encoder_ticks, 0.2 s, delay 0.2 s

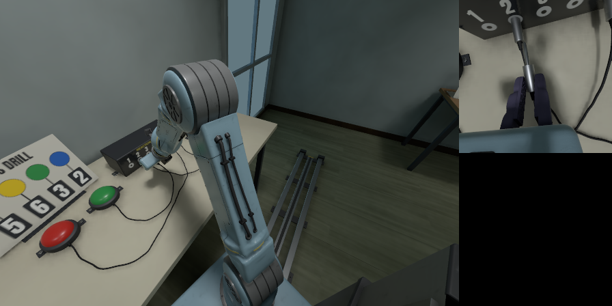R joints 8 19 4 120 58 14 99, 583 -3 71, 58 15 -80, 26 -97 1, 13. Torso joints 361. Base. Camera 1 128 557, 56 -51 -65, -68 -73 0
2135,2268,2090,3408,2705,2202,3179,13,361,0,0,2048

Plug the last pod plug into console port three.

2153,2339,2076,3326,2677,2239,3159,0,361,0,0,2048
